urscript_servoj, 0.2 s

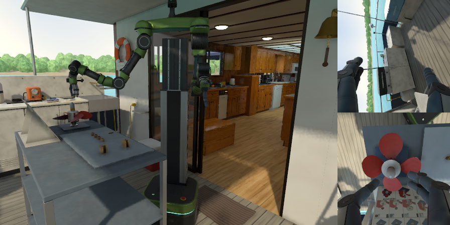R joints 64 27 91 -33 -93 -131, 271 -754 269, 0 0 -100, 54 84 0, 60, tips 0 -39 145, 12 38 146, -12 37 146. L joints 12 -14 140 0 -98 0, 495 312 332, 91 20 -37, -36 -8 -93, 126, tips 0 75 145, 12 -74 147, -12 -74 147. Torso joints 798. Base. Camera 1697 360 456, -96 -22 -20, -23 97 0
servoj([1.1223, 0.4724, 1.5900, -0.5751, -1.6311, -2.2905]) # right
rq_move(134) # right
set_thumb([0.000, -0.039, 0.145]) # right
set_index([0.012, 0.038, 0.146]) # right
set_middle([-0.012, 0.037, 0.146]) # right
servoj([0.2179, -0.2501, 2.4502, -0.0023, -1.7028, -0.0002]) # left
rq_move(0) # left
set_thumb([0.000, 0.075, 0.145]) # left
set_index([0.012, -0.074, 0.147]) # left
set_middle([-0.012, -0.074, 0.147]) # left
set_torso([0.798])
set_base([0.000, 0.000, 0.0000])

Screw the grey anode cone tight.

servoj([1.1122, 0.3835, 1.7906, -0.5865, -1.7359, -2.3488]) # right
set_thumb([0.000, -0.039, 0.146]) # right
set_index([0.012, 0.037, 0.146]) # right
set_middle([-0.012, 0.038, 0.146]) # right
servoj([0.2186, -0.2497, 2.4503, -0.0010, -1.7039, -0.0007]) # left
set_base([0.000, 0.000, -0.0001])
